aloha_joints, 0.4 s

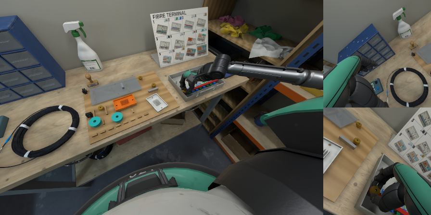R joints 63 83 -76 125 54 -49 43, 440 -274 954, 0 2 -100, 98 19 0, 15, tips 14 33 123, 24 63 125, 6 64 124, -10 43 56, -22 42 51. L joints 94 86 -42 117 89 -105 37, 361 377 1302, 0 -1 -100, -99 -16 0, 96, tips 15 12 123, 21 -106 124, 4 -106 125, -13 -107 122, -28 -104 102. Torso joints 319. Base. Head -18 52. Camera 94 -23 1365, 54 -19 -82, -30 -95 2
[1.643, 1.504, -0.725, 2.037, 1.553, -1.834, 0.639, 1.00, 0.015, 0.012, 0.123, 0.021, -0.106, 0.124, 0.004, -0.106, 0.125, -0.013, -0.107, 0.122, -0.028, -0.104, 0.102, 1.103, 1.449, -1.324, 2.181, 0.939, -0.852, 0.754, 0.15, 0.014, 0.033, 0.123, 0.024, 0.063, 0.125, 0.006, 0.064, 0.124, -0.010, 0.043, 0.056, -0.022, 0.042, 0.051, 0.319, 0.000, 0.000, 0.000, -0.307, 0.907]

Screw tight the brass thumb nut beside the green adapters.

[1.642, 1.505, -0.726, 2.036, 1.553, -1.832, 0.638, 1.00, 0.015, 0.012, 0.123, 0.021, -0.106, 0.124, 0.004, -0.106, 0.125, -0.013, -0.107, 0.122, -0.028, -0.104, 0.102, 1.099, 1.431, -1.319, 2.193, 0.882, -0.909, 0.864, 0.00, 0.019, 0.065, 0.108, 0.021, 0.047, 0.119, 0.006, 0.048, 0.117, -0.010, 0.043, 0.056, -0.021, 0.041, 0.051, 0.319, 0.000, 0.000, 0.000, -0.307, 0.906]
